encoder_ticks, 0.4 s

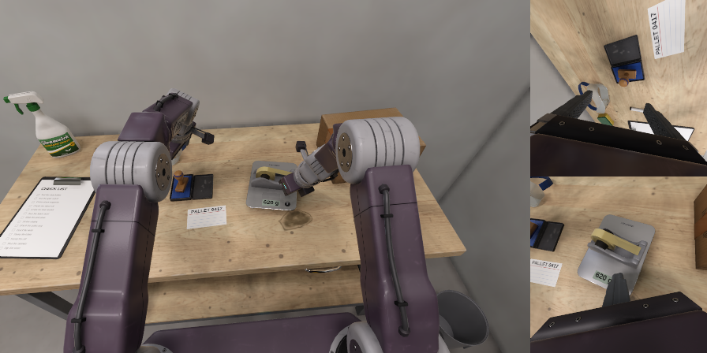R joints -1 45 102 57 14 103, 562 -126 83, 41 21 -89, 41 -91 -2, 0. L joints -6 54 57 -26 53 81, 647 216 183, 35 31 -88, -86 49 -16, 110. Torso joints 764. Camera 21 -7 773, 66 -6 -75, -9 -100 0
2038,2565,3203,2702,2209,3217,0,1977,2662,2693,1752,2650,2973,110,764

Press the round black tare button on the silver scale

2032,2618,3199,2786,2183,3098,0,1977,2659,2697,1750,2648,2975,110,764
